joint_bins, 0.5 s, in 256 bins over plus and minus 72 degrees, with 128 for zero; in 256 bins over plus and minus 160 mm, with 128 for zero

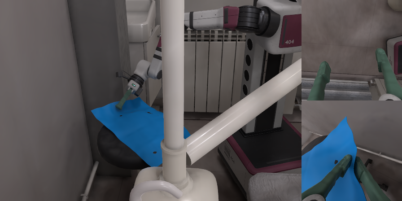R joints -65 63 76 98 26 -126, -17 -742 571, 48 -69 -54, -77 -3 -64, 1. L joints 31 66 74 62 -112 -7, 411 569 703, 0 0 -100, 0 -100 0, 100. Torso joints 474. Camera 1366 -892 1446, -83 18 -52, 23 97 -4

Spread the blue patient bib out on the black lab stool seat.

127 131 132 147 129 116 3 128 128 128 128 128 128 255 128
